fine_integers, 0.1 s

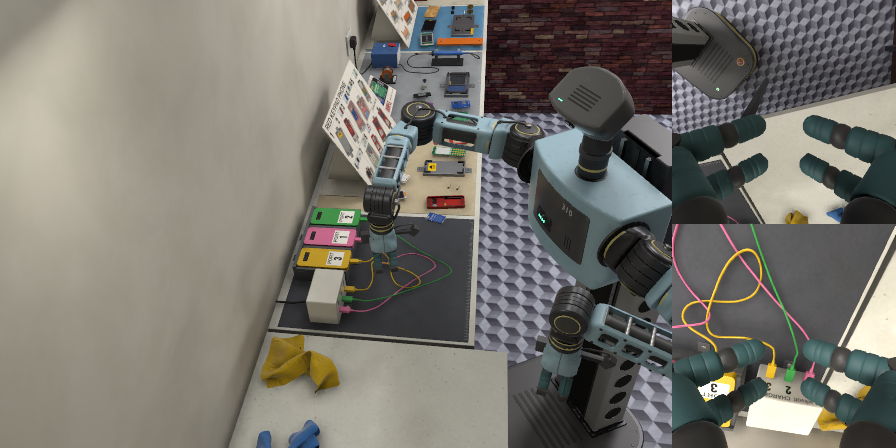R 480 -184 136, 1 -1 -100, 26 97 -1, 26, tips 19 -21 109, 19 21 109, -19 21 109, -19 -22 109. L 312 318 201, 0 0 -100, 70 71 0, 26, tips 19 21 109, 19 -21 109, -19 -21 109, -19 21 109. Base. Camera 844 914 1321, -17 -73 -66, -94 31 -11
48045,-18392,13591,4071,31082,-124,2584,1856,-2082,10915,1857,2122,10885,-1857,2134,10893,-1857,-2167,10928,31227,31790,20058,11943,29007,-22,2565,1857,2111,10898,1857,-2074,10905,-1857,-2066,10888,-1857,2087,10915,0,0,0

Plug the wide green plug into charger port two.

43871,-18489,16754,2592,31347,-226,2556,1856,-2062,10907,1857,2130,10876,-1857,2096,10875,-1857,-2129,10913,31234,31791,20055,11943,29006,2,2540,1857,2077,10894,1857,-2021,10891,-1857,-2033,10859,-1857,2050,10906,15,-6,0
